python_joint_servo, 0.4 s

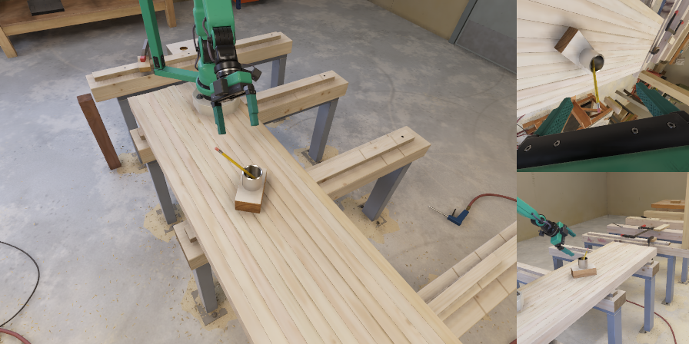R joints -30 -14 146 0 -126, 329 187 826, 64 36 -68, 19 78 59, 110. Camera 907 377 1333, -65 -14 -75, -26 97 4
arm.servo_j([-0.518, -0.240, 2.553, 0.004, -2.200])
arm.gripper.move(0.110)

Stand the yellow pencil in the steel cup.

arm.servo_j([-0.517, -0.319, 2.535, 0.104, -2.201])
